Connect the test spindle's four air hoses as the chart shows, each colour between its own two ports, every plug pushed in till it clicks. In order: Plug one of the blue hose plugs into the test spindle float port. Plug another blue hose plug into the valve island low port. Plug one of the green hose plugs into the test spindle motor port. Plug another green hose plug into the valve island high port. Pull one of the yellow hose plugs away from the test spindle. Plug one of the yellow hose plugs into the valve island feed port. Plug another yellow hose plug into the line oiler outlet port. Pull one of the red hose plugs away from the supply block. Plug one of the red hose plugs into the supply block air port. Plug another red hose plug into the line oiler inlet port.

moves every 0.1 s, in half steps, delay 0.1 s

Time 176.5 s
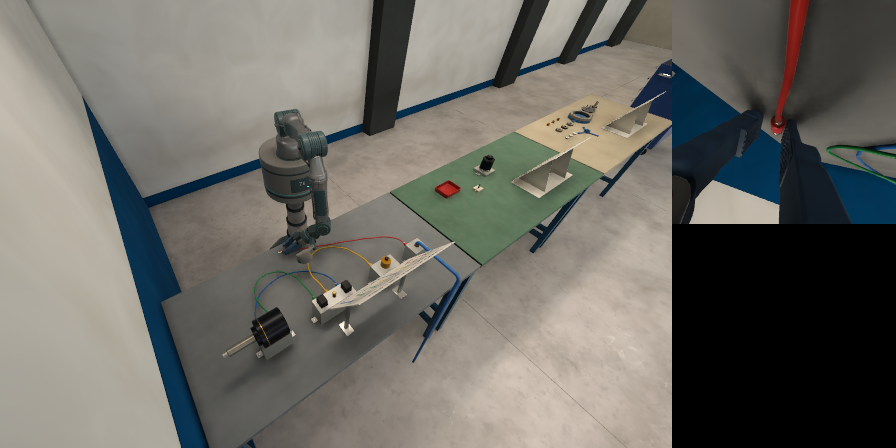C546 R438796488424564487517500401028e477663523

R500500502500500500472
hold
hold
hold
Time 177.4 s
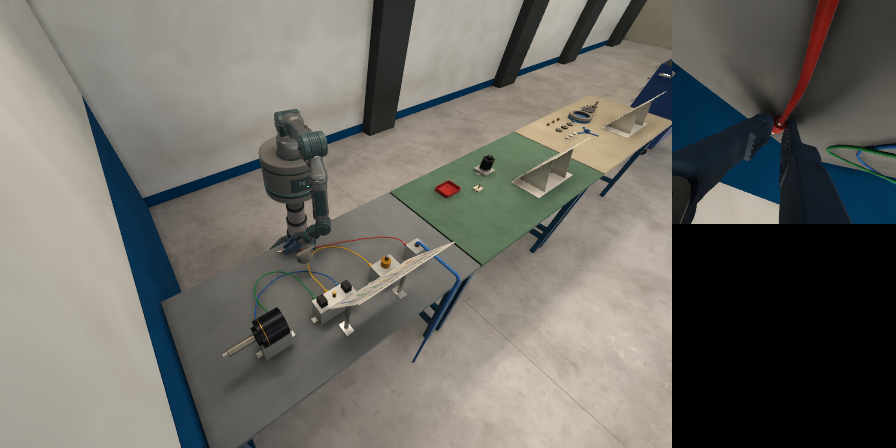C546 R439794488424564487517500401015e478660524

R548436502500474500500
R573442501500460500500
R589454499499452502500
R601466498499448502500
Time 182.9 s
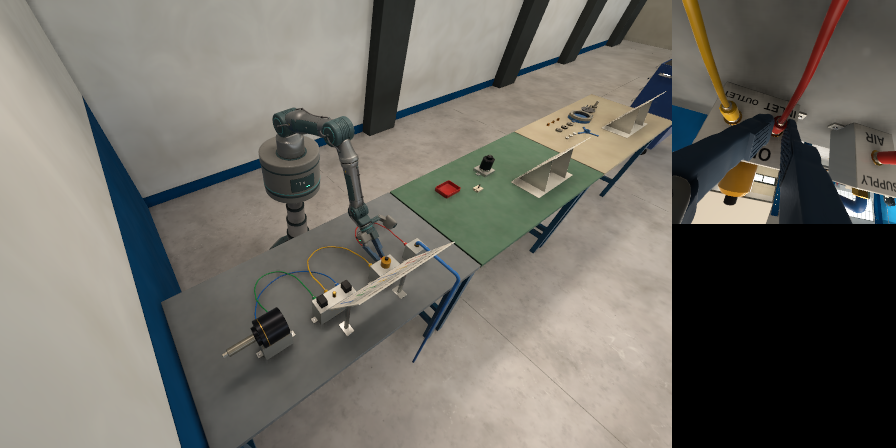C546 R559786471547565440579500562014e503658540

hold
R514492478
R509492484
R504494491
R501494498
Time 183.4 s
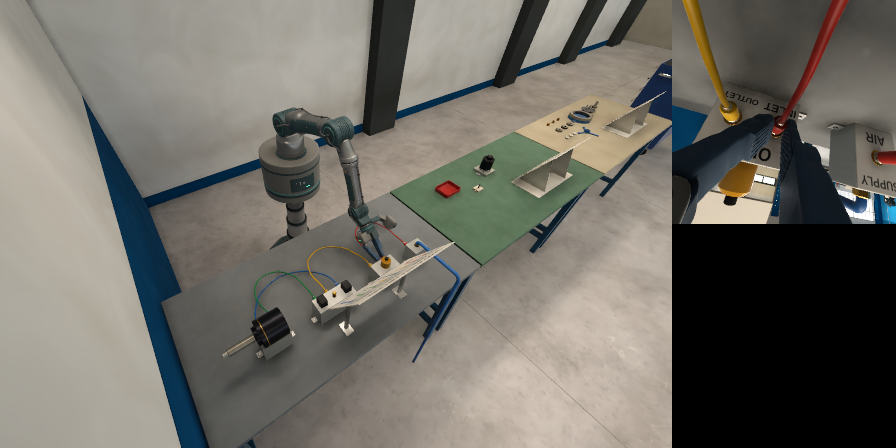C546 R559786471547565440579500562014e503658540

R499494502
R498496503
hold
hold
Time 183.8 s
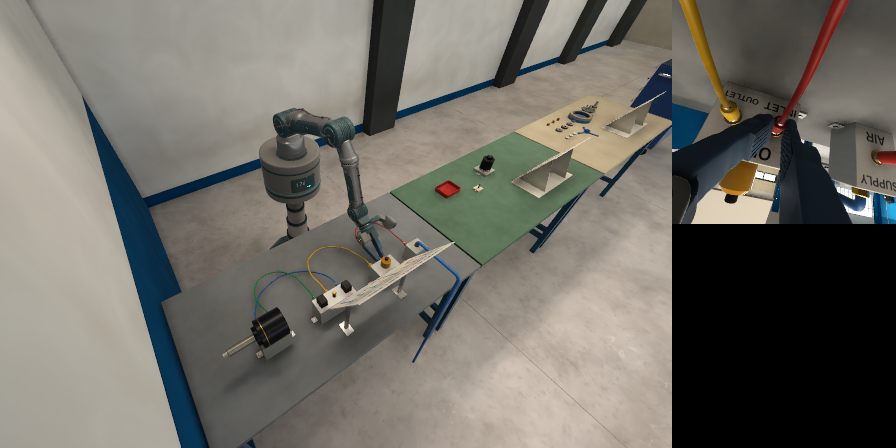C546 R559786471548563439579500562014e503657540

hold
hold
R496496505
R498496506
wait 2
R499496504502500501514
R498496506
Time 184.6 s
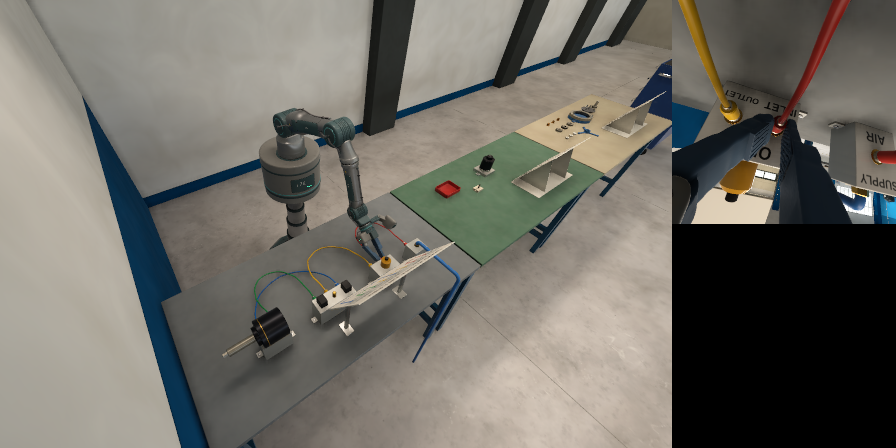C546 R559786471548563439579500562014e503657540

R493488512
R487478520
R477464533
R468452544
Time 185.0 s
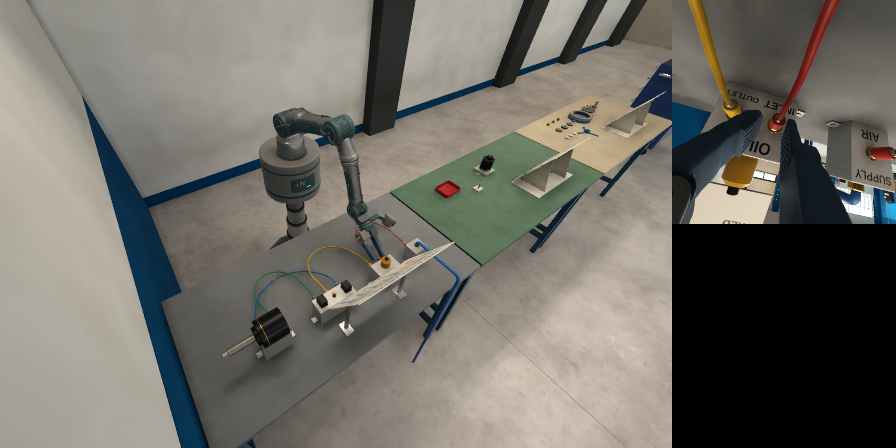C546 R557783475547563439579500562029e503652542

R461438553
R457432558
R456430560
R457430558
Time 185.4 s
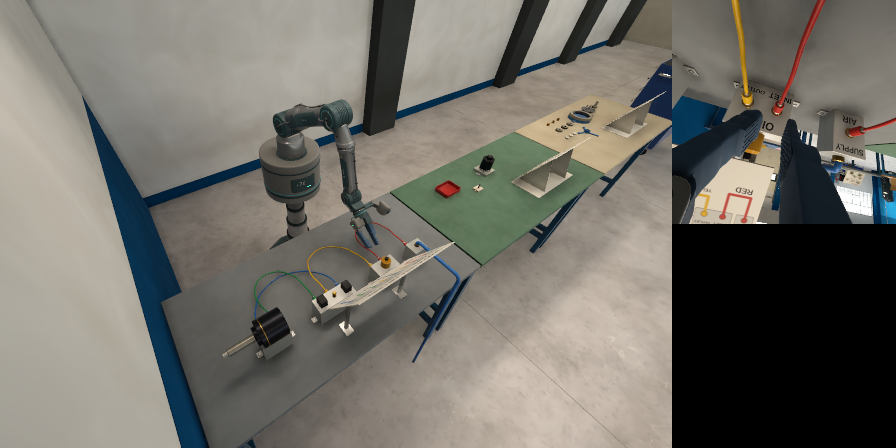C546 R549770486548563439579500562029e498636548

R463440547
R472454536
R484476521
hold
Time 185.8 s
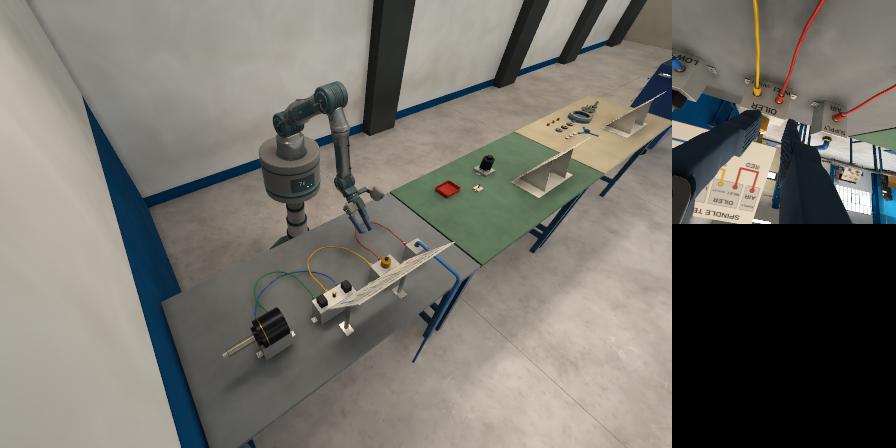C546 R542758496548563439579500562029e494625554

hold
hold
hold
hold
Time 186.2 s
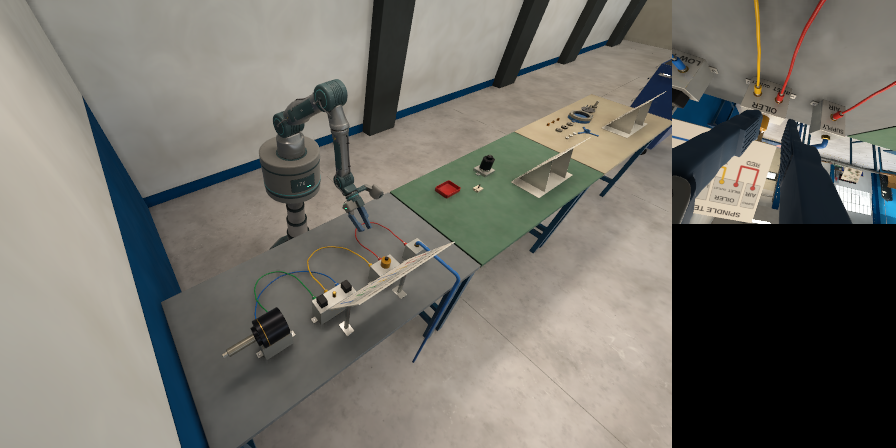C546 R542759496547564439579500562029e494625554

hold
hold
hold
hold
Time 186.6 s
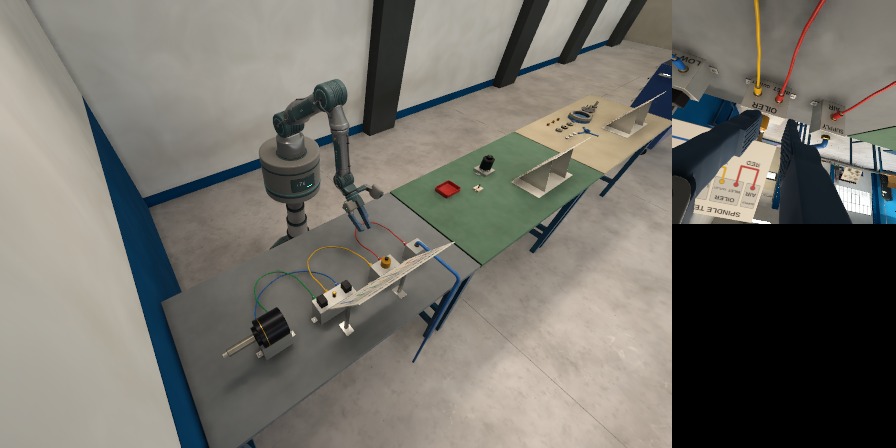C546 R542759496547564439579500562029e494625554

hold
hold
hold
hold
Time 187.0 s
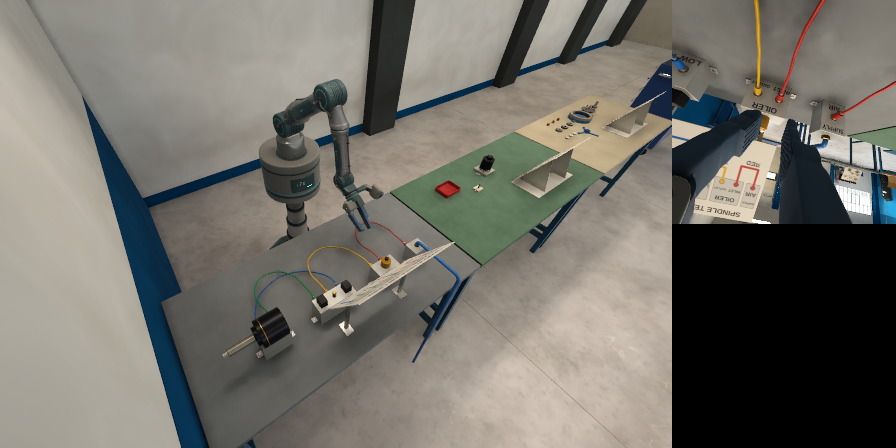C546 R542759496547564439579500562029e494625554

done
